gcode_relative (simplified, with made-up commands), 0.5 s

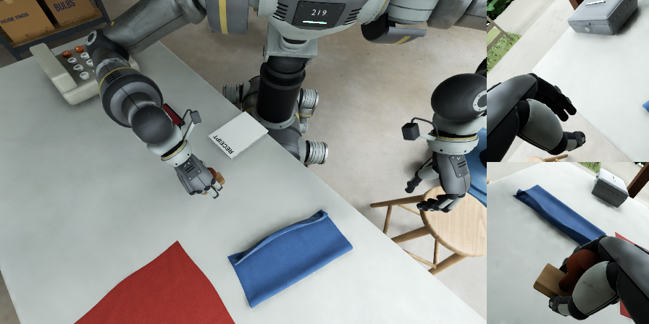R 497 -201 76, -17 20 -96, 79 62 -1, 25, tips 13 18 104, 20 56 105, 5 56 105, -9 36 47, -18 35 43. L 544 230 171, 4 -7 -100, -89 -45 -1, 22, tips 13 -22 105, 18 -56 105, 4 -57 105, -10 -57 102, -23 -59 92. Camera 731 -136 595, -50 2 -87, -4 100 4

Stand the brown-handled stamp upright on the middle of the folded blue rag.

T1 G91 G1 X69.1 Y96.2 Z-0.1 A0.2 B0.0 C-3.7 S10.2
T2 G91 G1 X0.0 Y0.1 Z0.0 A0.0 B0.0 C0.0 S22.7
